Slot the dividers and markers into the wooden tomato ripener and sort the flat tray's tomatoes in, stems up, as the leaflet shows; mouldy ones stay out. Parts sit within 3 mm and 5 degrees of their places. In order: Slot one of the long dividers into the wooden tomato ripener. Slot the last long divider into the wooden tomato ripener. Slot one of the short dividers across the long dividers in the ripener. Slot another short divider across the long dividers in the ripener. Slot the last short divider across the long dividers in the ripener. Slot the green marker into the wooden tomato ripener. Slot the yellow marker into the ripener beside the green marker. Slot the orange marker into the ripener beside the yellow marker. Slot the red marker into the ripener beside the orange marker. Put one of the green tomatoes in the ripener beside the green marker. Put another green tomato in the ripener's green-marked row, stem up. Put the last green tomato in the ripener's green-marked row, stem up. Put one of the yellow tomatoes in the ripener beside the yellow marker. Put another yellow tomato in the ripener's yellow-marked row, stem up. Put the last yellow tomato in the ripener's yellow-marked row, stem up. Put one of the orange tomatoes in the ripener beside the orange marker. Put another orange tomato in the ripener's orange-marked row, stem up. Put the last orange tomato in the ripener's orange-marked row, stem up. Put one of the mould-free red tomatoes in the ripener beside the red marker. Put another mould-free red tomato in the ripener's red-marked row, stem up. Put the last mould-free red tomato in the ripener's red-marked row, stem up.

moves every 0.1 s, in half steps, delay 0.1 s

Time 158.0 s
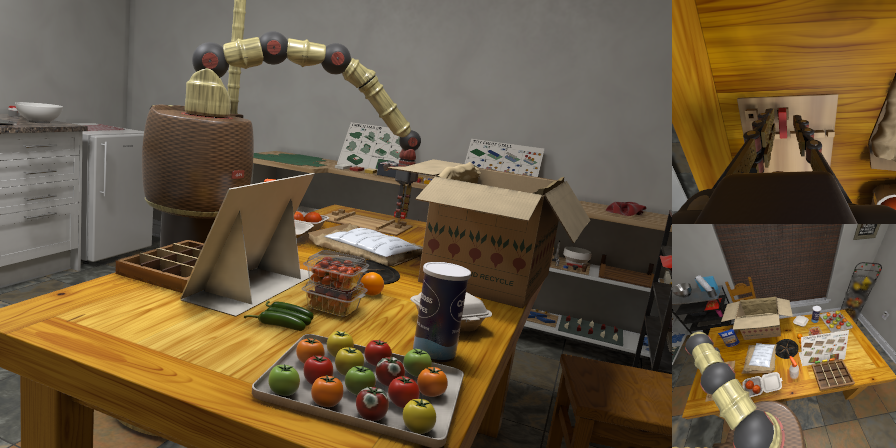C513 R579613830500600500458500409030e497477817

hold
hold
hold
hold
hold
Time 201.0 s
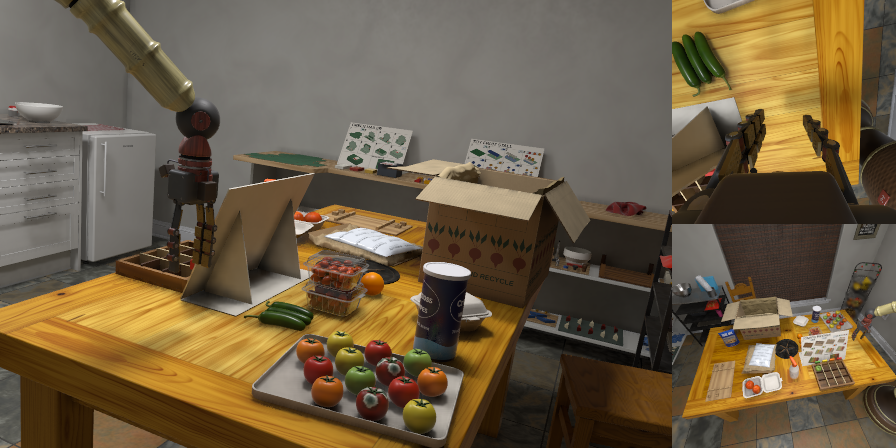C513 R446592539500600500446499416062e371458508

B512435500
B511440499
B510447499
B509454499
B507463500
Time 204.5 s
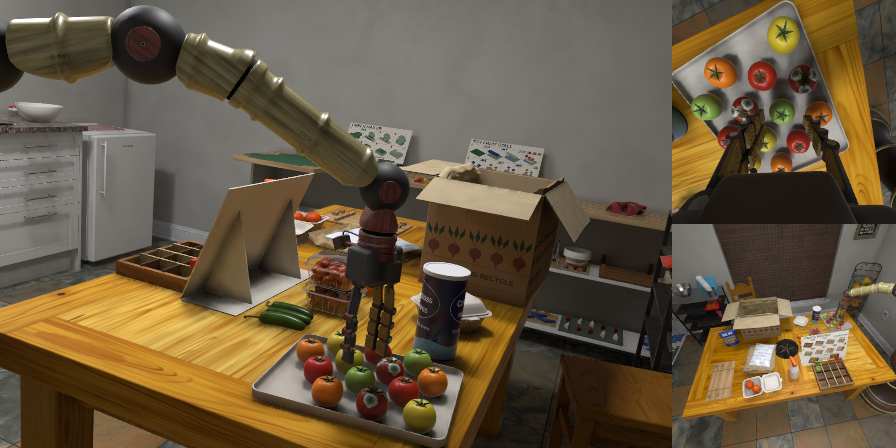C513 R527610493500600500430500429062e433497478

R501534502
R497516499
R495502498
hold
R496496500499500498481
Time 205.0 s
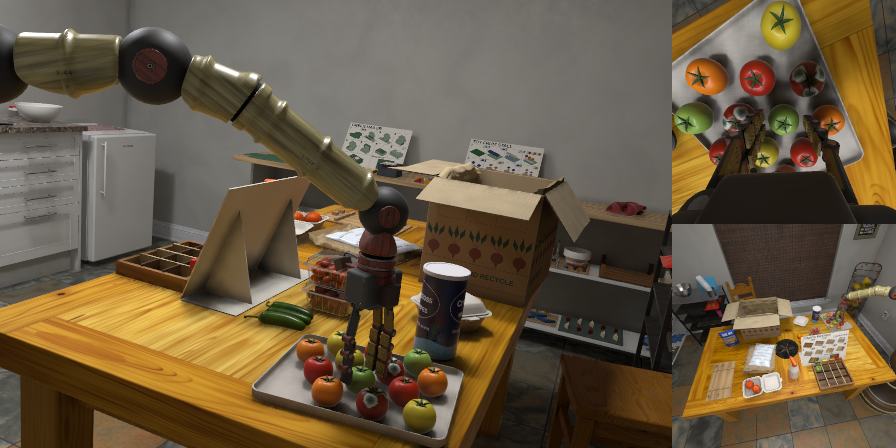C513 R527617493500600500428500430062e434500479

hold
hold
hold
hold
hold
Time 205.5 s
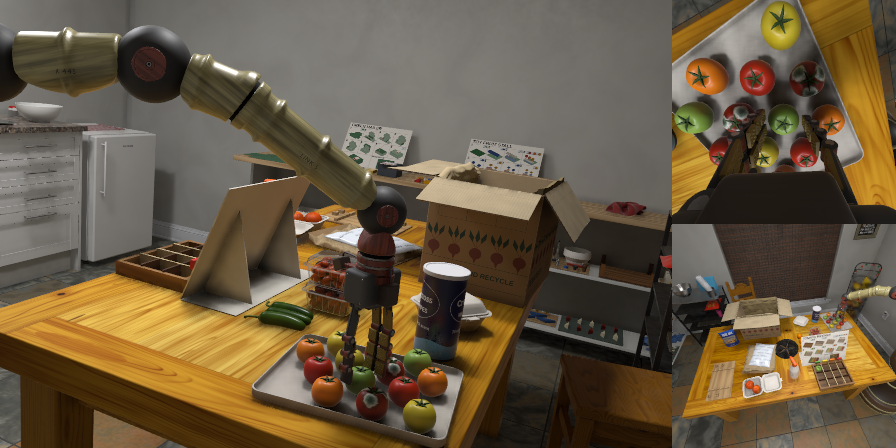C513 R527617493500600499428500430052e434500479

hold
hold
hold
hold
R497478499
R496456500
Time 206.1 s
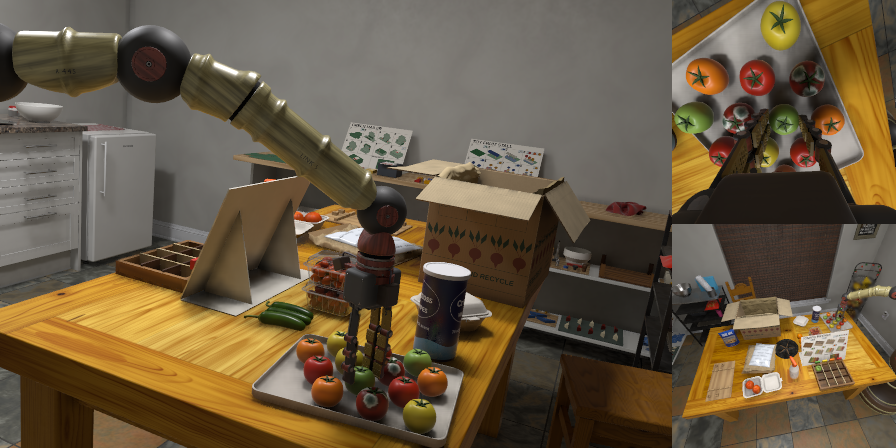C513 R527617493500600499428500430048e433499479

R496428500
R488414503
R474408510501498502500
R455416522501496502500
R432436533500494500500
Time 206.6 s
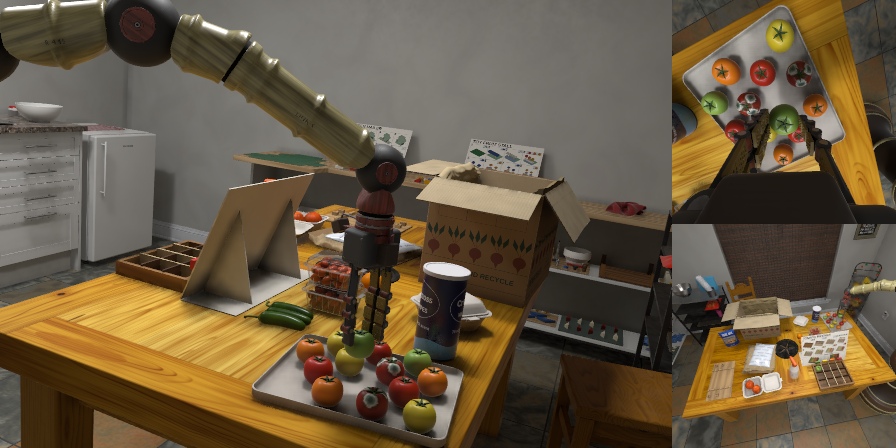C513 R522597496501600500429501429048e427483479

R414456542500490500500
R406468545499488503500
R406472545499490503500
R406474545501490502500
R408476545501490502500
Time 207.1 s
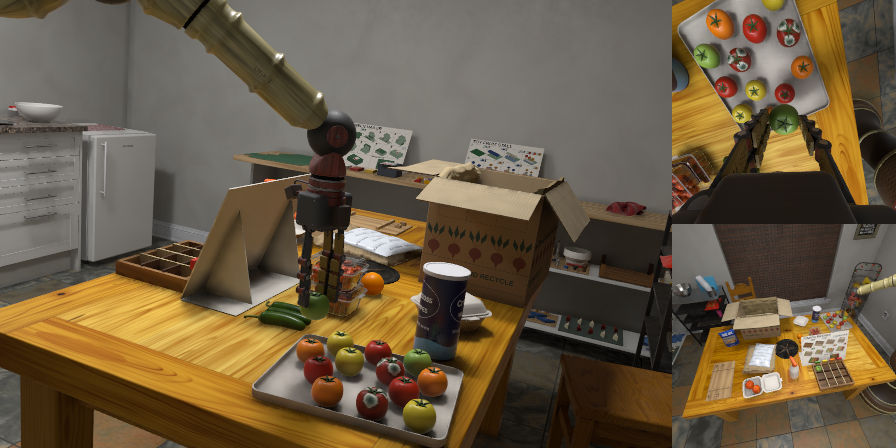C513 R499589508501600500436501423048e411463484

R419476539501490502500
R432482533501492502500
R453486523501494502500
R469490513
R486492507
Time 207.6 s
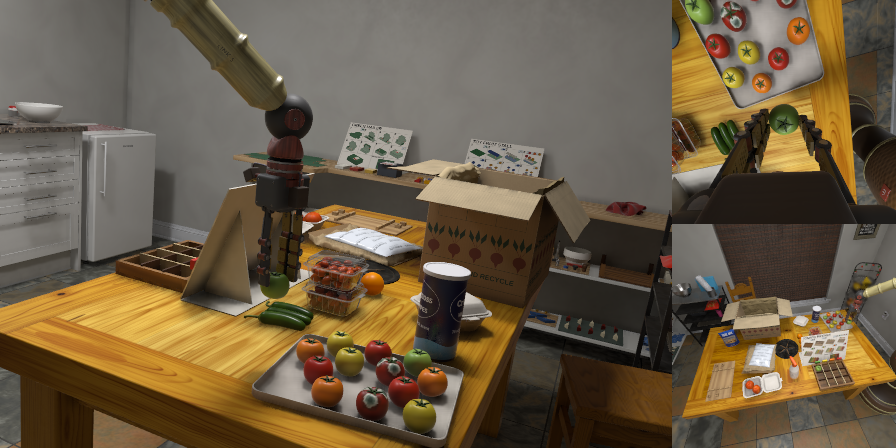C513 R484585515501600500441501419048e402455487

hold
hold
hold
R496496500
B499505500
B498514500
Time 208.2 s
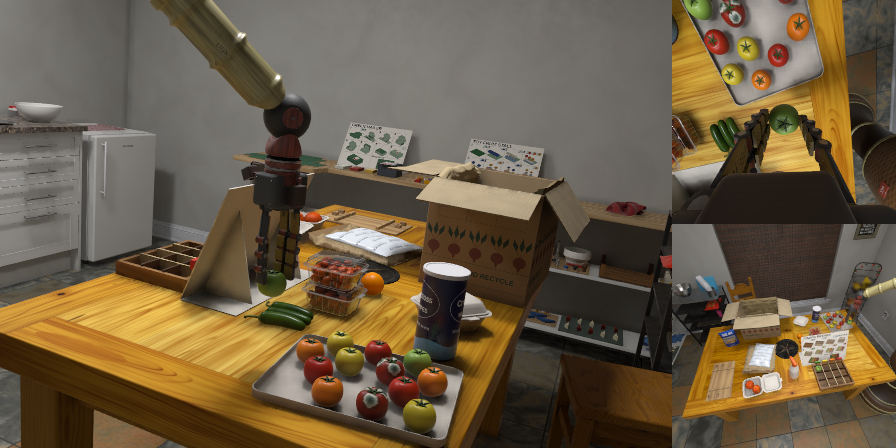C513 R483585516500600500441500419048e401455488

B496525500
B494535501
B492544501
B491551501
B490557501
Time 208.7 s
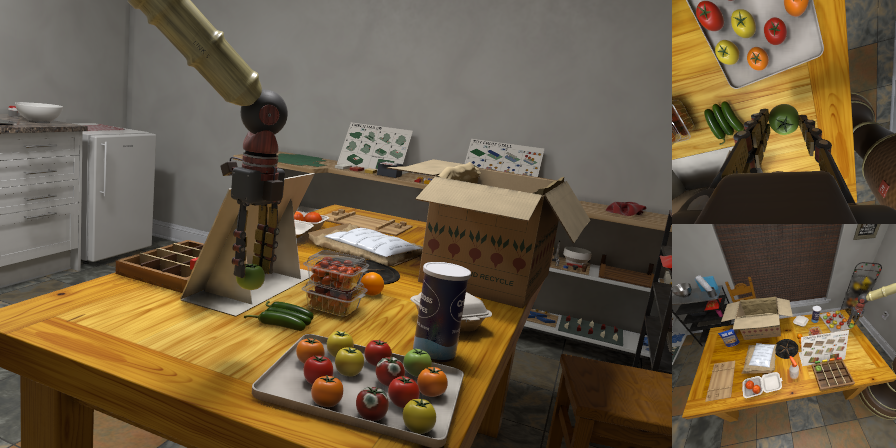C513 R468585525500600500441500419048e383454498

B489563501
B488566501
B488567502
B488567502
B489565501
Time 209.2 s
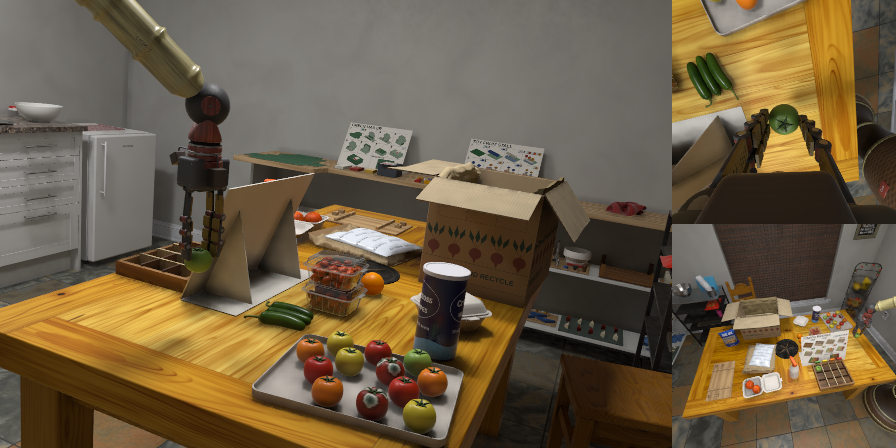C513 R438585543500600500441500419048e353455516

B489561501
B490556501
B491549501
B493541501
B495531501
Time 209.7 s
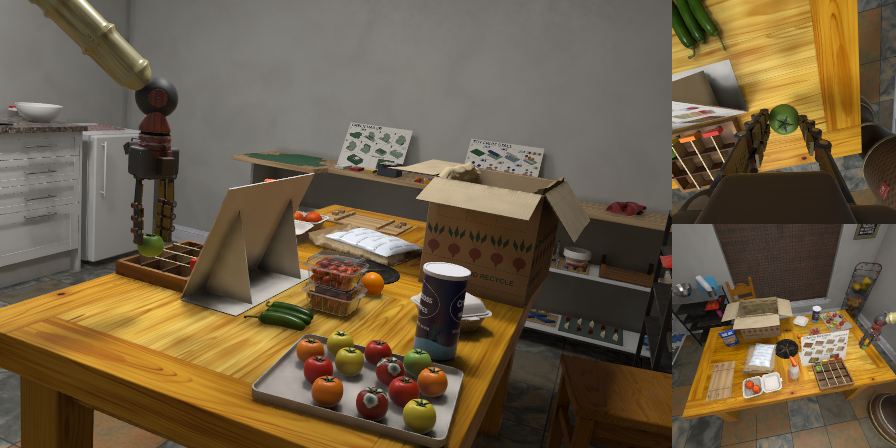C513 R412585559501600500442500419048e329455530

B497521500
B498511500
R502498495501500502500 B501504500
B507503500
B514505500
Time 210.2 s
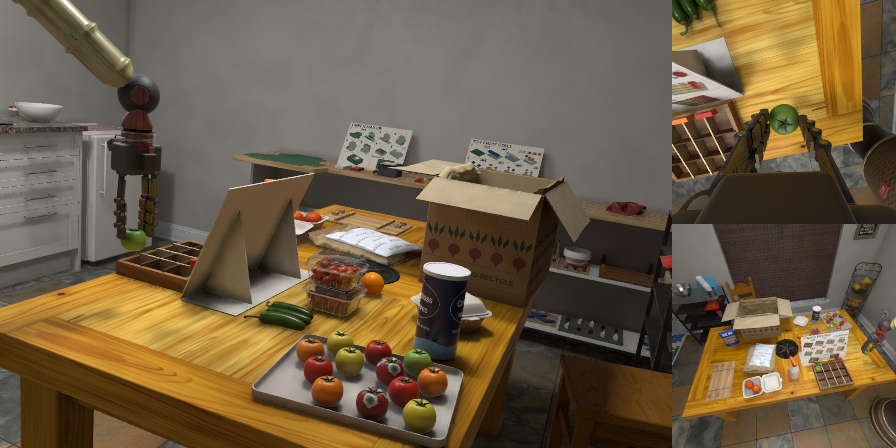C513 R405585563500600500442500419048e325455535

B520508500
B525511500
B530514500
B534515500
B537516500
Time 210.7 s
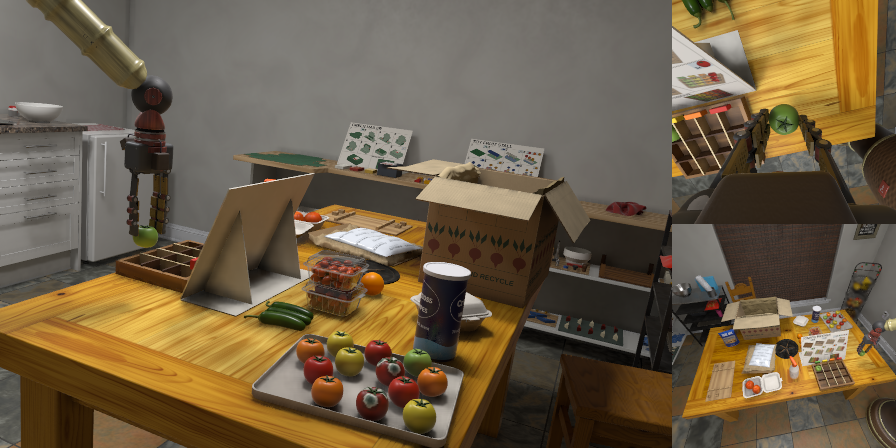C513 R409585577500600500442500419048e329455549

B538517500
B538518499
B537517500
B535516500
B532514500
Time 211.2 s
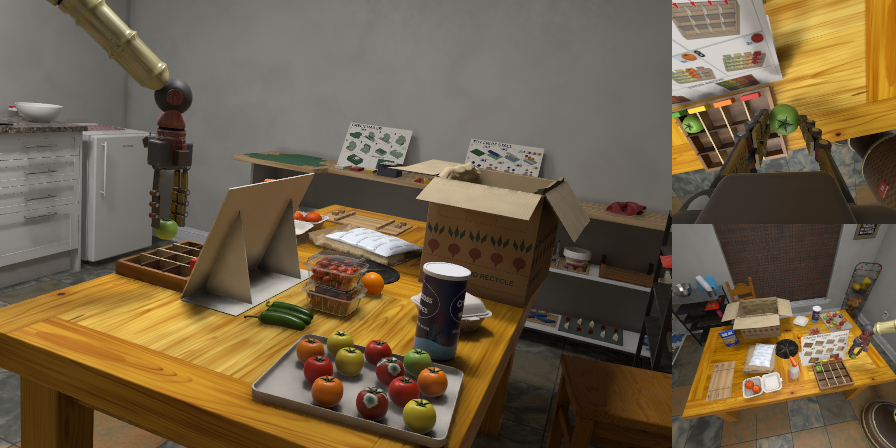C513 R415585597500600500442500419048e334455570

B527512500
B521510500
B515507500
B509504500
hold
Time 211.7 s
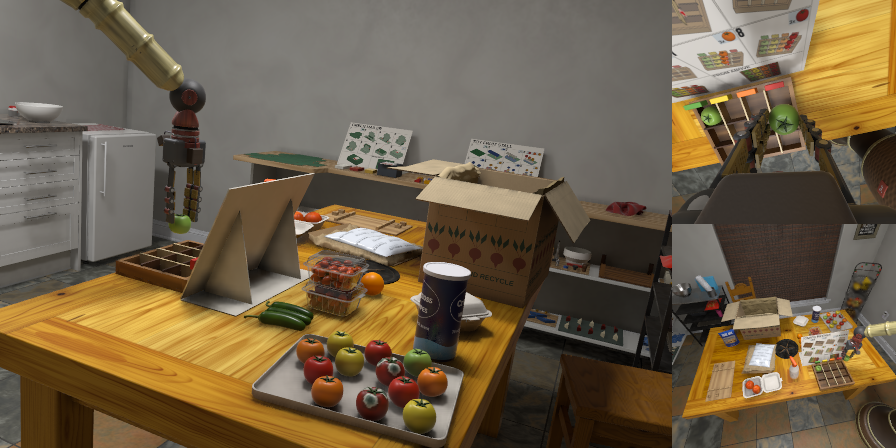C513 R418585610500600500442500419048e337455580

hold
hold
hold
hold
R501500520500498500500
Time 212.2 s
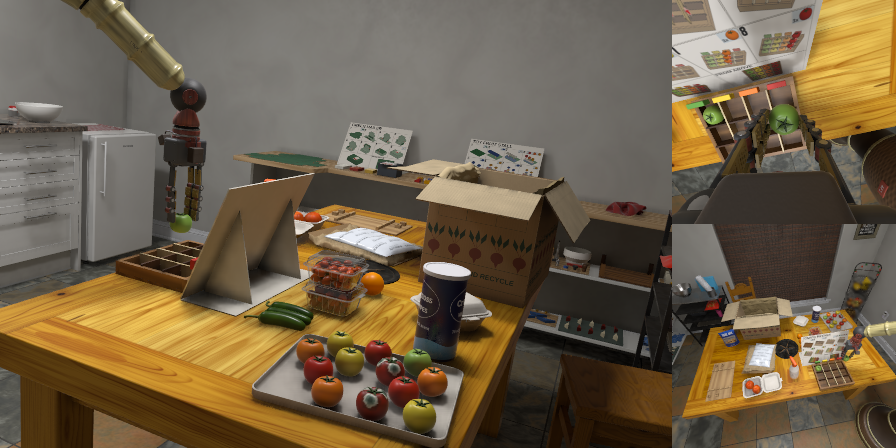C513 R418585610500600500442500419048e337455581

R504504540500496500500
R510510566500494500500
R514514589499490498500
R516516601499488498500
R516516606502488499500
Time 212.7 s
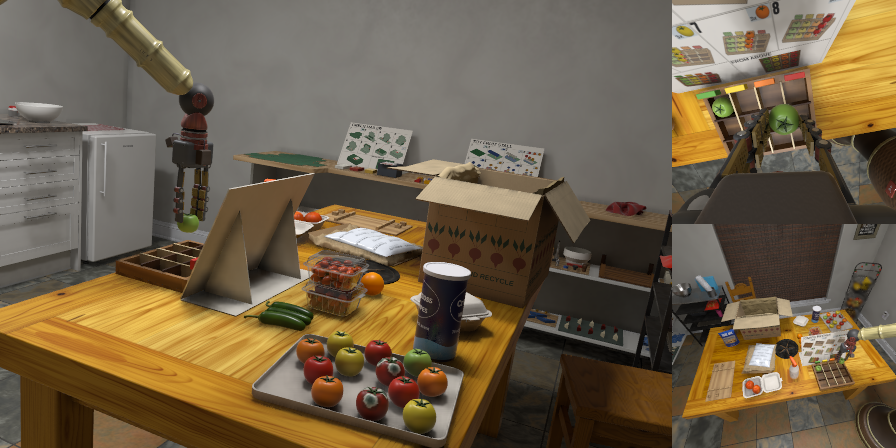C513 R421588626500600499447499415048e342463591

R516516606502490499500
R516518606502490499500
R517520603501490497500
R514528593503490496500
R509540569504492498500
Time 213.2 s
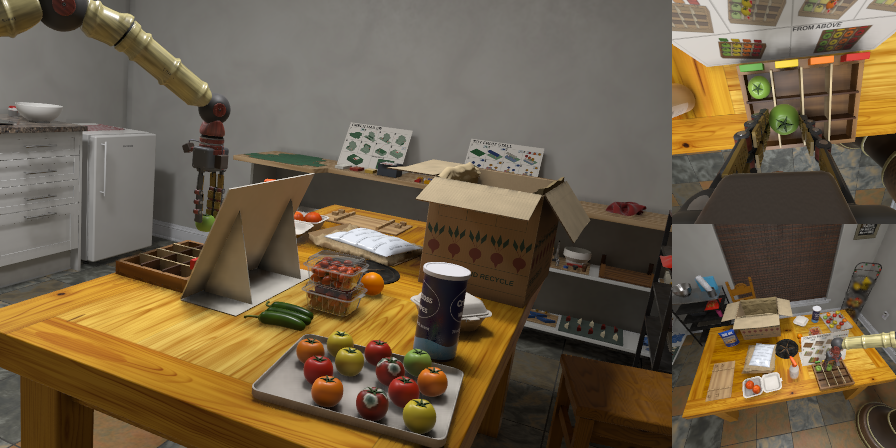C513 R427594654500600499455499411048e347479606

R505550542
R502544519
R498530505
R497510499
hold
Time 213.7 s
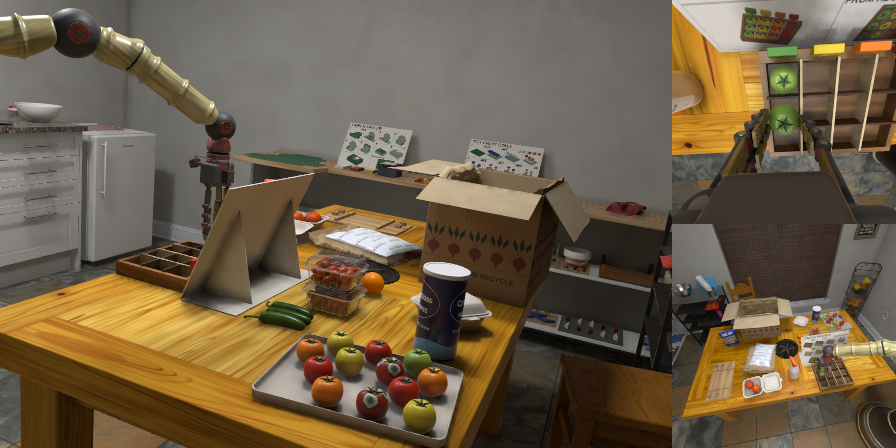C513 R428605662500600500457500410048e349488610

hold
hold
hold
hold
R493510499497498499500
R491526500
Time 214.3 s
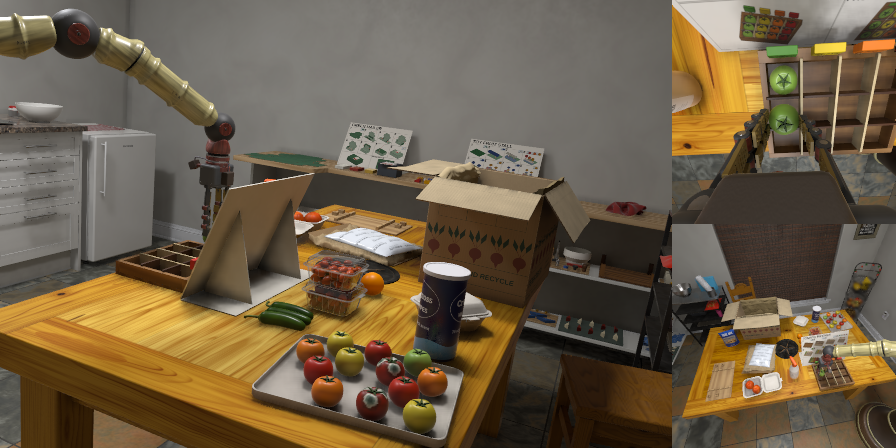C513 R428606662500600500457500409048e349488611

R492536502
R496534502
R496524500
R495516498502500499510
R496504497502500499506
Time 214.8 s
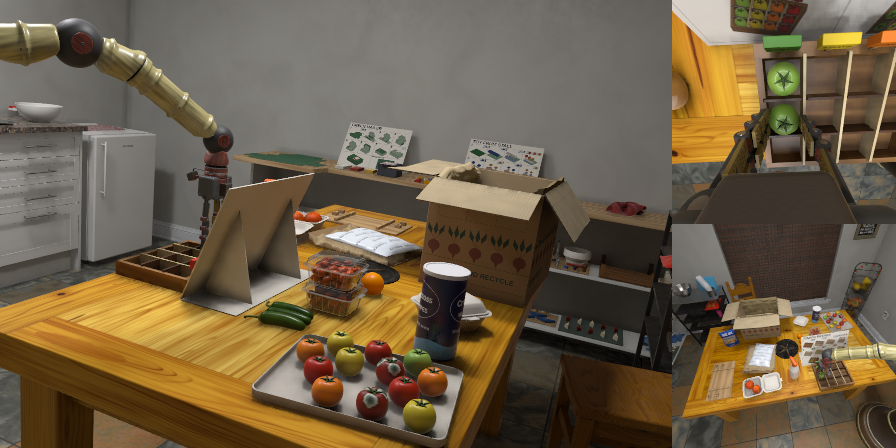C513 R427615663500600499458499409048e351493612

hold
R497496499
hold
hold
hold
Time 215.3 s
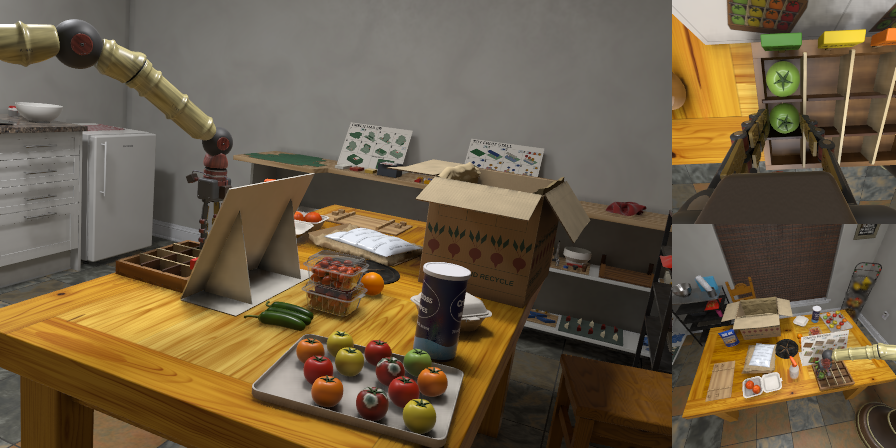C513 R427615663500600500458500409054e351493612

hold
R496478497
R494460492
R489440477
R480436454500500500508
R472450429
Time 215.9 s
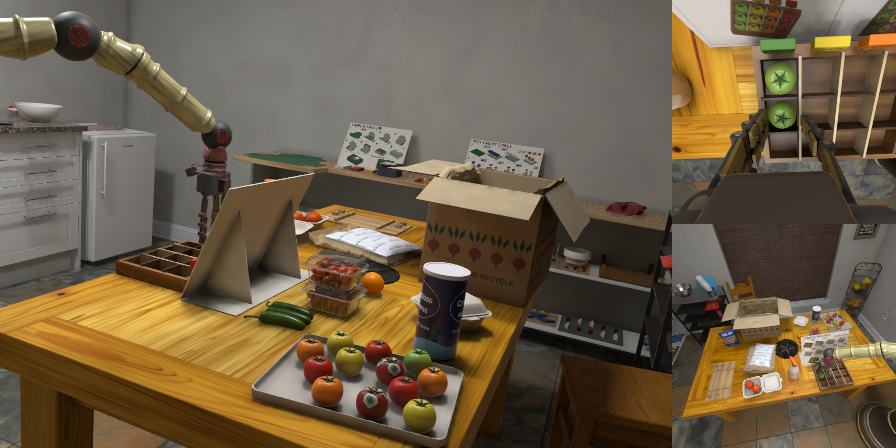C513 R426607659501600500458500409054e348483608

R463474409
R458490400499498503500
R461494401
R461496401
R462496403
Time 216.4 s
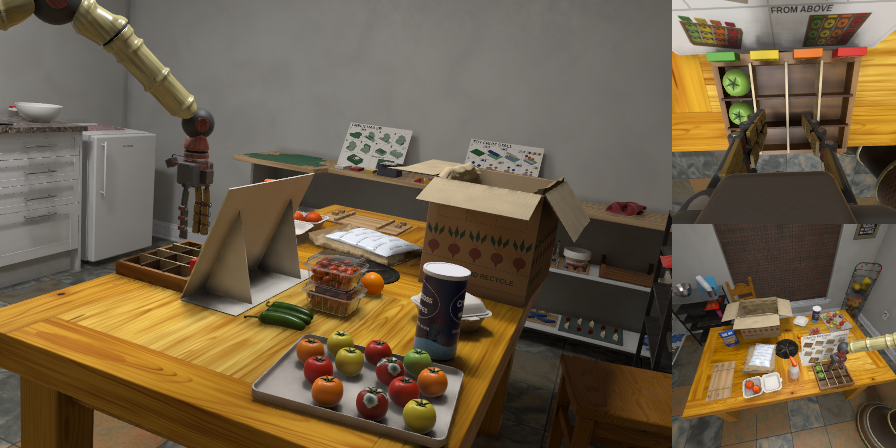C513 R417602635500600500459500409062e342467594

R465496415
R470496430
R479498452
R486496471
R491496486
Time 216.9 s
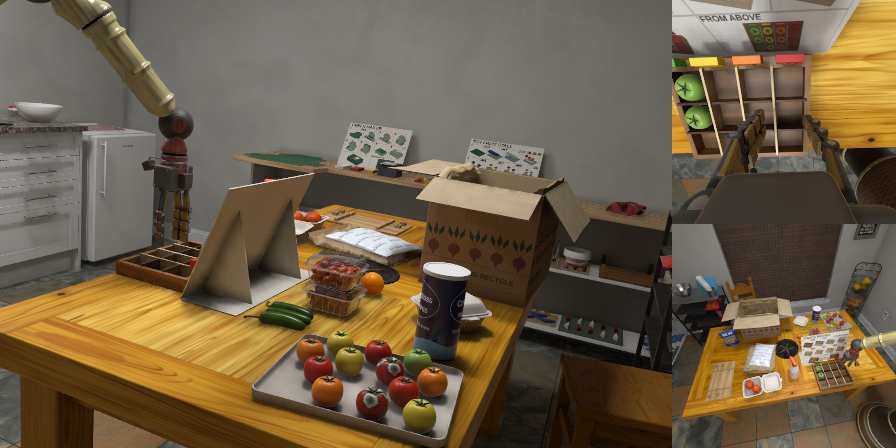C513 R410602617500600500459500409062e339461586

hold
R497496499
hold
hold
hold
B497499500
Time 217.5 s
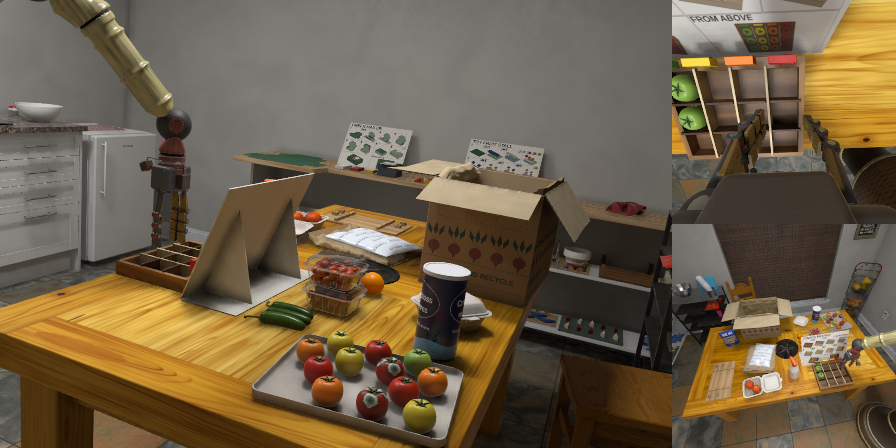C513 R409602615500600500459500409062e339461586

B488495500
B476491499
B463486499
B453482498
B445479498
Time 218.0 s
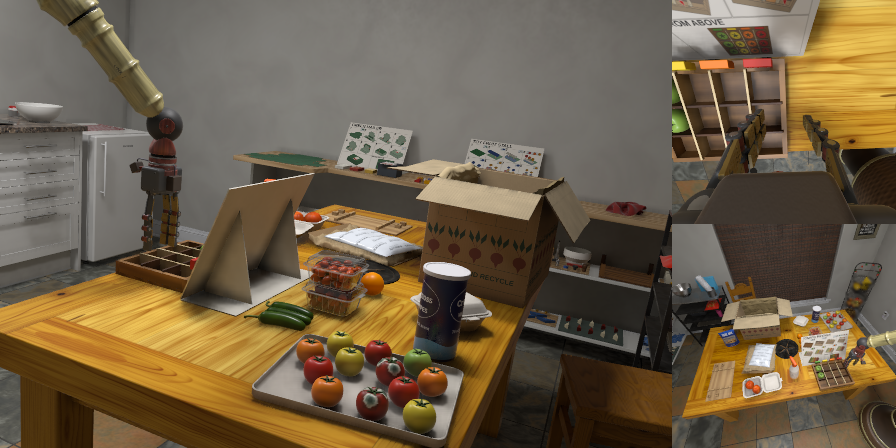C513 R404602600500600499459499409062e333460570

B442478498
B442478498
B445479498
B451481499
B461484499
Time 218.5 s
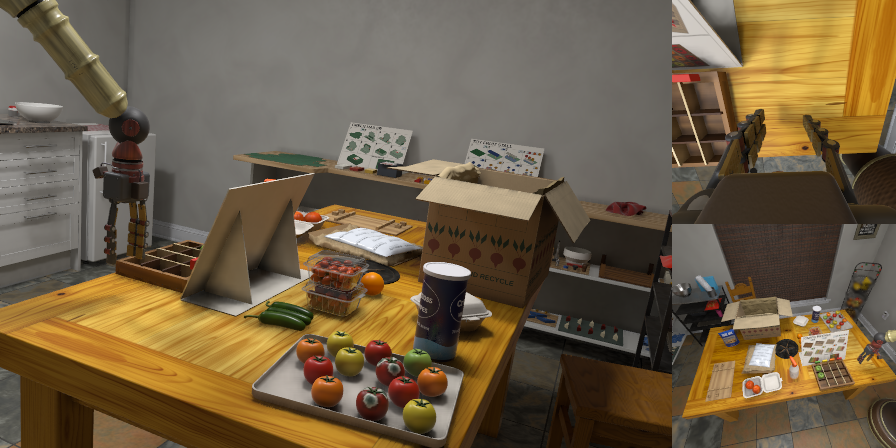C513 R395602570500600500458500409062e324461541

B473489499
B486495499
B496496500
B502492500
B505485500
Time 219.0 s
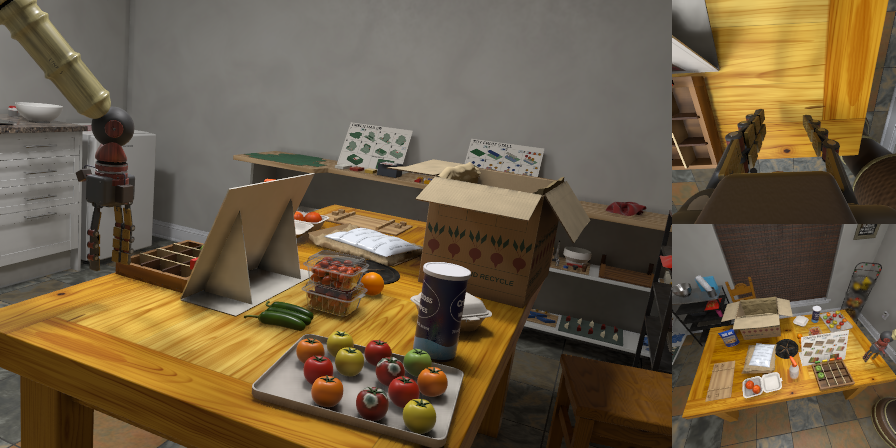C513 R393603562500600499458499409062e323461533

B507477500
B508469500
B510462500
B512456500
B513450500
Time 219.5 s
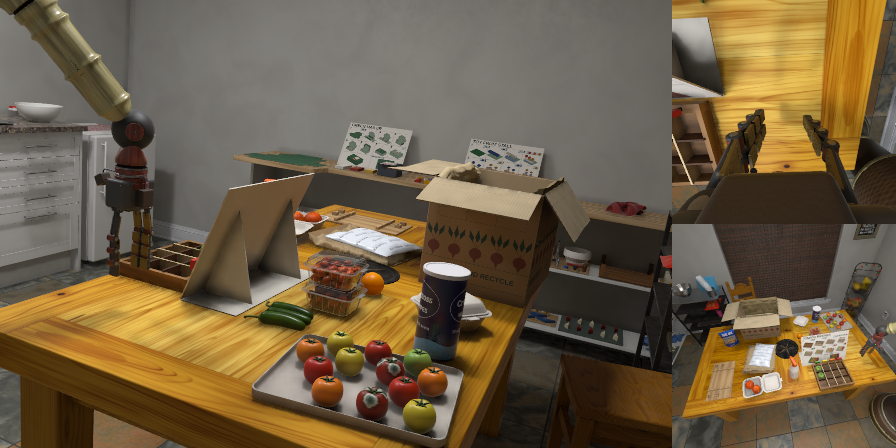C513 R409602554500600500458500409062e339461525

B514445500
B515440500
B516436499
B517433499
B518431500
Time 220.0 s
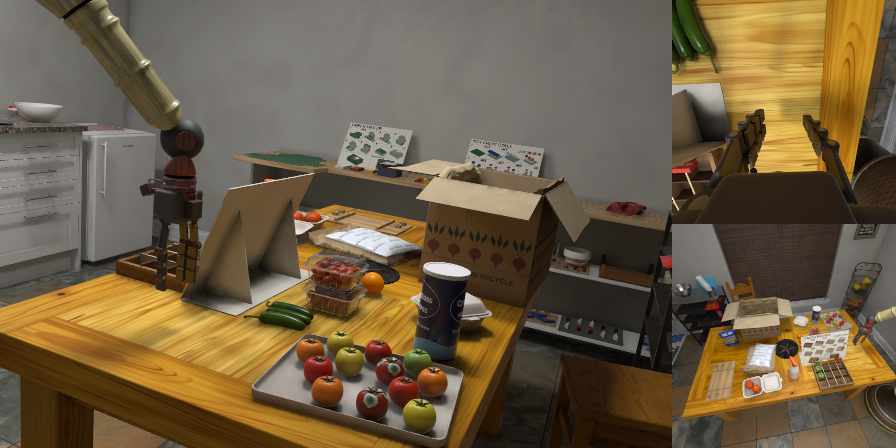C513 R439602539500600500458500409062e368461510

B518429500
B518428500
B518429500
B517430500
B517432499
